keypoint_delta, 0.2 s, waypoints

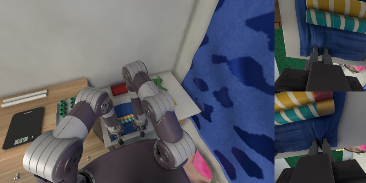R 18 816 302, 0 100 0, 95 0 32, 16. L -133 816 250, 0 100 1, 95 0 32, 16. Base. Head -20 52. Camera 829, 0 79 61, 100 0 0

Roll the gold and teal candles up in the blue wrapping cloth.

R498503499506500501494500497 L502502501494500497506500501 B500500500
